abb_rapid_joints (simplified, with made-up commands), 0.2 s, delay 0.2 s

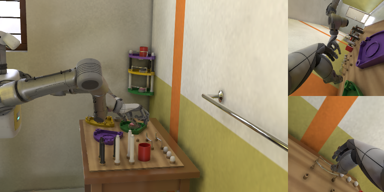R joints 105 43 -120 113 18 -68 129, 725 -40 126, 50 2 -86, 86 2 50, 19, tips 16 33 135, 26 69 136, 7 69 136, -11 44 71. L joints 44 64 -39 108 129 -29 -79, 666 149 105, 51 -55 -66, 8 79 -60, 64, tips 12 -11 134, 26 -91 136, 7 -90 136, -11 -43 72. Torso joints 556. Base. Camera 364 -1765 663, 20 95 -22, 98 -20 3
T_ROB_R: MoveAbsJ [105.2,42.6,-119.5,113.2,17.5,-67.6,129.3], v10, fine, tool0;
T_ROB_R: g_MoveTo 19.3;
T_ROB_R: Set_thumb [15.6,33.0,134.7];
T_ROB_R: Set_index [25.8,68.6,135.7];
T_ROB_R: Set_middle [6.9,68.5,135.9];
T_ROB_R: Set_ring [-10.9,43.6,71.4];
T_ROB_L: MoveAbsJ [44.3,63.5,-39.2,107.6,128.7,-29.1,-79.2], v10, fine, tool0;
T_ROB_L: g_MoveTo 63.6;
T_ROB_L: Set_thumb [12.0,-10.8,134.2];
T_ROB_L: Set_index [26.0,-90.7,135.9];
T_ROB_L: Set_middle [6.8,-90.4,136.0];
T_ROB_L: Set_ring [-10.8,-43.0,71.7];
Set_torso [556.0];
Set_base [0.0,0.0,0.0];

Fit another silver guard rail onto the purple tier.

T_ROB_R: MoveAbsJ [101.1,40.6,-120.8,109.3,14.7,-68.1,131.5], v100, fine, tool0;
T_ROB_R: g_MoveTo 19.2;
T_ROB_R: Set_thumb [15.6,32.9,134.7];
T_ROB_R: Set_middle [6.9,68.5,136.0];
T_ROB_R: Set_ring [-10.9,43.8,70.9];
T_ROB_L: MoveAbsJ [44.3,63.6,-39.2,107.6,128.7,-29.0,-79.2], v10, fine, tool0;
T_ROB_L: g_MoveTo 63.8;
T_ROB_L: Set_thumb [12.4,-10.3,134.2];
T_ROB_L: Set_index [26.0,-90.8,135.9];
T_ROB_L: Set_middle [6.8,-90.5,136.0];
T_ROB_L: Set_ring [-10.8,-43.0,71.6];
